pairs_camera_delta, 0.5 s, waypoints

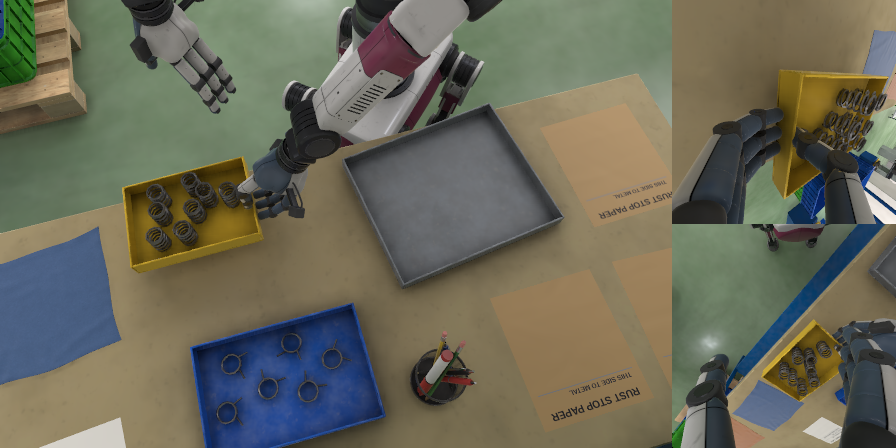R -252 -245 863, 4 39 92, 87 45 -22, 126, tips 0 -75 145, 23 74 147, 0 74 147, -23 74 147. L -151 -40 968, -51 46 73, -82 -1 -57, 5, tips 0 13 144, 23 -10 146, 0 -10 146, -23 -10 146. Camera 1764, -4 -39 -92

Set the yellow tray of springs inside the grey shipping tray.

R: position x=+0 y=+0 z=+0 | L: position x=-1 y=-7 z=-19 rotation rx=-0.2 ry=-2.1 rz=+0.9 grip=-5 thumb thumb_x=+0 thumb_y=-23 thumb_z=-13 index index_x=+0 index_y=+13 index_z=-6 middle middle_x=+0 middle_y=+14 middle_z=-6 ring ring_x=+0 ring_y=+14 ring_z=-6
